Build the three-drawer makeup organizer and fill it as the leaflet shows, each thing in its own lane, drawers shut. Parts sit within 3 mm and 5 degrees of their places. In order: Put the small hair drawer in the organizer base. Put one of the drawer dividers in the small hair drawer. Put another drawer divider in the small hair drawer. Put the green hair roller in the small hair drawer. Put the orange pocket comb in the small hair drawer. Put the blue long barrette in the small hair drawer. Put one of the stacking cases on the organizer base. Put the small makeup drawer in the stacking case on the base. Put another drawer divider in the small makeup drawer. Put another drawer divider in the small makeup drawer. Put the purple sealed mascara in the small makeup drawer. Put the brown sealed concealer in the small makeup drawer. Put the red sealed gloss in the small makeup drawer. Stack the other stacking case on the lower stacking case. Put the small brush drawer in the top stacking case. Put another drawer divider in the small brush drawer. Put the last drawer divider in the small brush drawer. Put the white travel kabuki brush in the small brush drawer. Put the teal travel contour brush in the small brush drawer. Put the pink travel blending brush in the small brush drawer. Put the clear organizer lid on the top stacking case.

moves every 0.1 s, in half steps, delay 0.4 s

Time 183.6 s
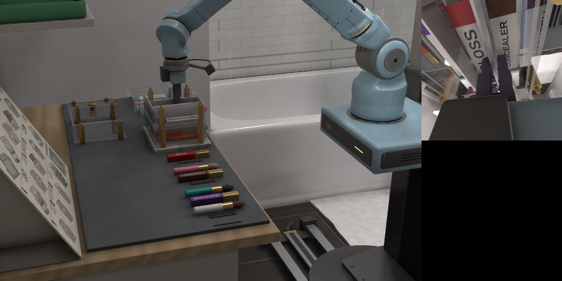C523 R467637647499600501474499597008e536543638

hold
hold
hold
hold
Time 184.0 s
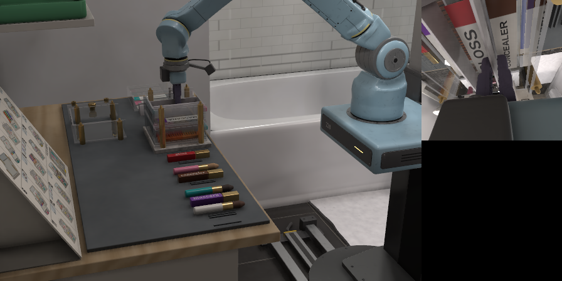C523 R467637647499600501474499597008e536543638

hold
hold
hold
hold
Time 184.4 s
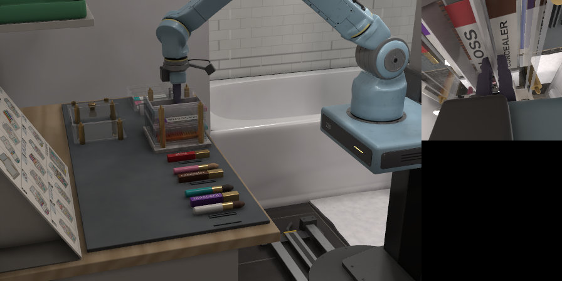C523 R467637647499600501474499597008e536543638

hold
hold
hold
hold
